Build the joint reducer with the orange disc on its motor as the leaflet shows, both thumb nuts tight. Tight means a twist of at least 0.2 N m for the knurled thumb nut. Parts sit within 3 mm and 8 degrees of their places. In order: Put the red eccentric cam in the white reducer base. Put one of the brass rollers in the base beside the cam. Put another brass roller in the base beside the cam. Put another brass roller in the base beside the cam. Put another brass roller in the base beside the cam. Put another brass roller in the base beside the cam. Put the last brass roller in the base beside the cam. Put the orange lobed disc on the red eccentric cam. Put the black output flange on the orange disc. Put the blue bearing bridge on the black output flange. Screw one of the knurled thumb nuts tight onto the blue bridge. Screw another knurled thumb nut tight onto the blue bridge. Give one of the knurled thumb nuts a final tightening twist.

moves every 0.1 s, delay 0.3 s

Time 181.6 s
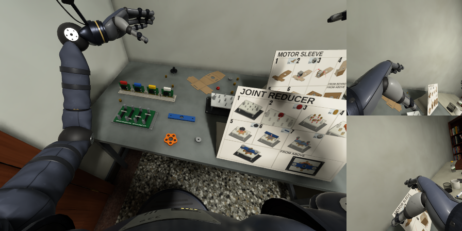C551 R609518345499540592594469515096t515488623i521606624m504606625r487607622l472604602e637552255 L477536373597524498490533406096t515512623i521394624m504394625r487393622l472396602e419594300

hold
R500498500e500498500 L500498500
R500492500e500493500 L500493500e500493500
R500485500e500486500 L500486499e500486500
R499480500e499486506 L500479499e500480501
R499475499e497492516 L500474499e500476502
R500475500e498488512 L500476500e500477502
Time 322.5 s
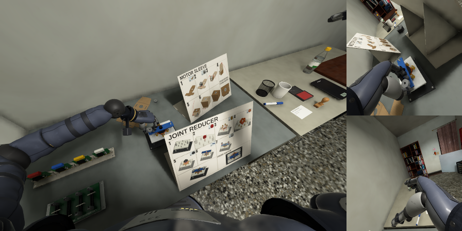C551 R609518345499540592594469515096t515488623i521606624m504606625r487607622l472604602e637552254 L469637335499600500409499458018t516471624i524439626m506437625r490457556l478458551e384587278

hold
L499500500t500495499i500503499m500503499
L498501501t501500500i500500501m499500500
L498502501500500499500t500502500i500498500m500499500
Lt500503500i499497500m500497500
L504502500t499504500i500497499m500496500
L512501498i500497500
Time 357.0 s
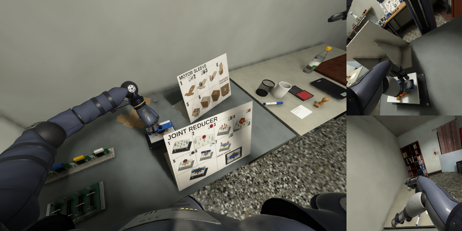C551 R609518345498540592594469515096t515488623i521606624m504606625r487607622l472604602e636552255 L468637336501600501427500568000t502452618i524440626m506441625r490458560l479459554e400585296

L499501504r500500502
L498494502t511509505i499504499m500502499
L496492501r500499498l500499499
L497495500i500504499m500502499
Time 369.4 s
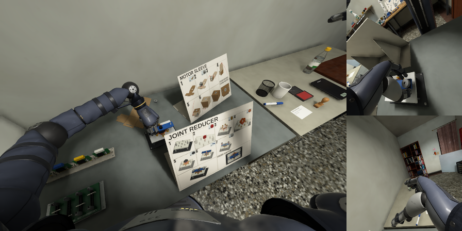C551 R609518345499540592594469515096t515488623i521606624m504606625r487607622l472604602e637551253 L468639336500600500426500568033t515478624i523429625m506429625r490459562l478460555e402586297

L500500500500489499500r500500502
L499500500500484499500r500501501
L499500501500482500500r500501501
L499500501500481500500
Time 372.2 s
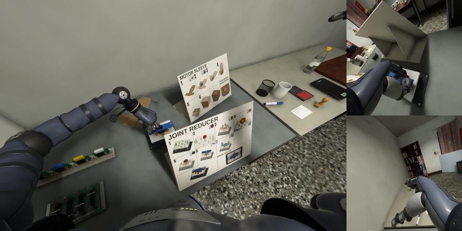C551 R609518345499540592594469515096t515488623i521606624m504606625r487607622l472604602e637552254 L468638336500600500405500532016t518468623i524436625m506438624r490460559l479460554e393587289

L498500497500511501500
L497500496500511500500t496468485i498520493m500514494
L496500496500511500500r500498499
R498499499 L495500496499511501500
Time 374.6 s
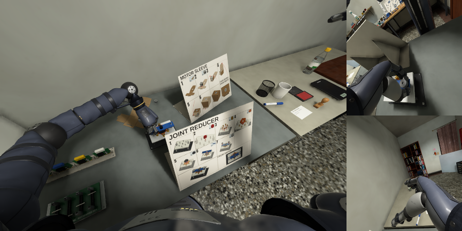C551 R609518345499540592594469515096t515488623i521606624m504606625r487607622l472604602e638550253 L468638336500600500427500568030t513475623i523436624m503424626r490459559l478460553e402586296

R497499500 L498500499t501500500i500507500r500499503l500499503
L499500500500499500500r500500502l500500502
hold
L500500500r500501501
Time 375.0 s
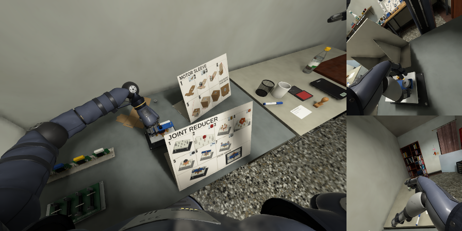C551 R609518345498540592594469515096t515488623i521606624m504606625r487607622l472604602e637552254 L468638336500600500427500568034t514477624i524427625m506429625r490458563l478461558e403586297

Lr500501501
L499500500500499500500
L500500500500493500500r500501501
R501500499 L501500501500486500500
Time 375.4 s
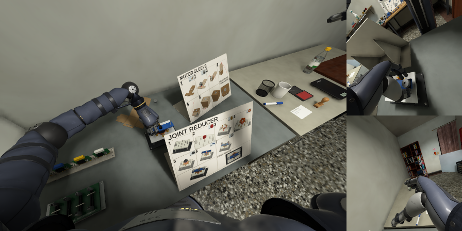C551 R609518345499540592594469515096t515488623i521606624m504606625r487607622l472604602e637552254 L468638336500600500426500567033t515477624i524429625m506429625r490459565l478461560e402586296

L500500501500482500500
L499499500500482499500
L499500500500482499500e485499489
L500500501501482500500
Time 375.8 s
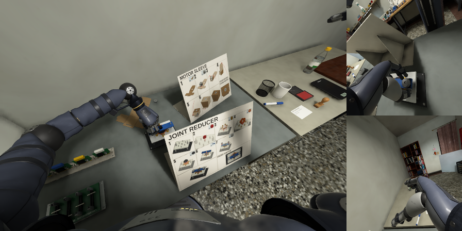C551 R609518345499540591594469515096t515488623i521606624m504606625r487607622l472604602e637551253 L468639336500600500417500556033t515477624i524429625m506429625r490460566l478461560e400587294

L500500500500482500500
L499500499500483500500
L499500500500490500500
hold
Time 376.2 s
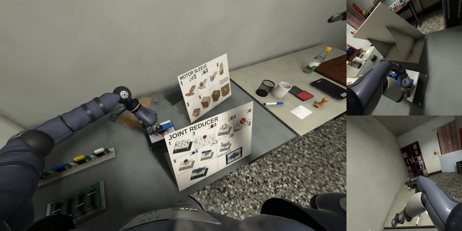C551 R609518345499540592594469515096t515488623i521606624m504606625r487607622l472604602e637550253 L468639336500600500404500527033t515477624i524429625m506429625r490460566l478461560e393587289

hold
hold
L500491499t500505500i500495500m500495500
L498482500500499500500t500506500i500494500m500494500
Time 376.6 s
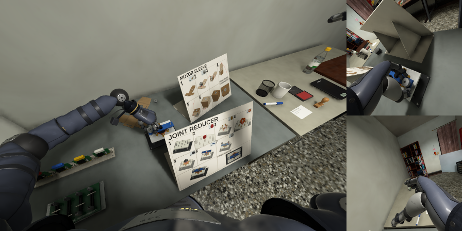C551 R609518345499540592594469515096t515488623i521606624m504606625r487607622l472604602e637550253 L468639336500600500402500519033t515477624i524429625m506429625r490460566l478461560e391587287

L491479502500495498500
L484481503500490495500
L477489504500486493500
L472497505499484493500
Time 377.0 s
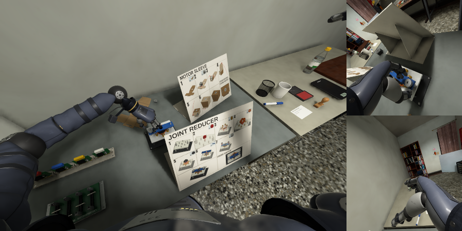C551 R609518345499540592594469515096t515488623i521606624m504606625r487607622l472604602e637550253 L467633336501600500401500517042t515481624i524424625m506424625r490460566l478461560e390586287

L472500505499484493500
L474500505501484493500
L475501504501484493500
L475502504501483493500e483494474
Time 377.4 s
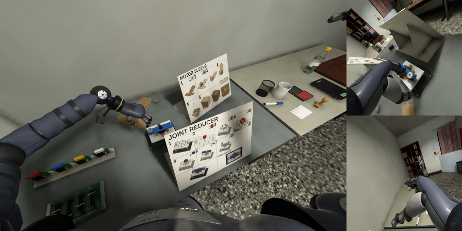C551 R609518345499540592594469515096t515488623i521606624m504606625r487607622l472604602e637550253 L457629338510599501401510495045t515483624i524423625m506423625r490460566l478461560e382584279

Re500503503 L474504504502483493500
L474506504503484493500
L477509504503485494500
L479511504502487495500
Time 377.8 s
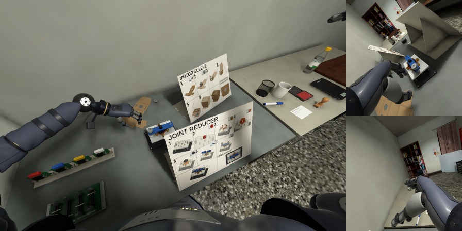C551 R609518345499540592594469515096t515488623i521606624m504606625r487607622l472604602e637550253 L446630341520598506407521471045t515483624i524423625m506423625r490460566l478461560e374583267

L483511503502491496500
L487510502502494498500
L493506501501497499500
hold
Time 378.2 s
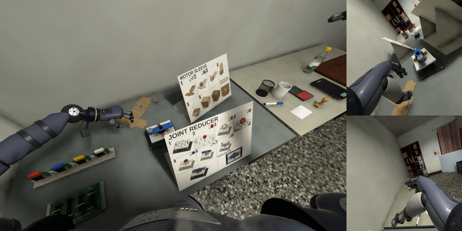C551 R609518345499540592594469515096t515488623i521606624m504606625r487607622l472604602e637551254 L436634342527595515417530453045t515483624i524423625m506423625r490460566l478461560e370582257

hold
hold
hold
hold
hold
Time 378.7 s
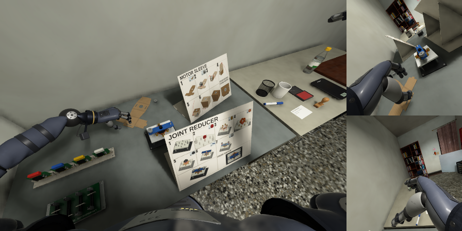C551 R609518345499540592594469515096t515488623i521606624m504606625r487607622l472604602e637551254 L434636343527595517420532450045t515483624i524423625m506423625r490460566l478461560e369582254

L501499500
hold
L500500500
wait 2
B500500491
B500500475
R502500499 B500500458
L502499500 B500500446
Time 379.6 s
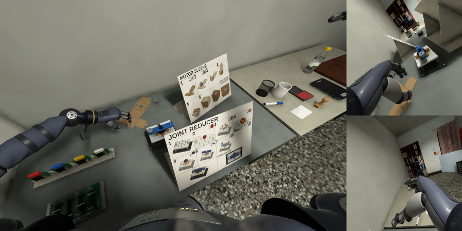C551 R609518345499540592594469515096t515488623i521606624m504606625r487607622l472604602e637551253 L434636343527595517420532450045t515483624i524423625m506423625r490460566l478461560e369582254

L502499500 B500500437
B500500434
R500499499 B500500436
L500500500 B500500443
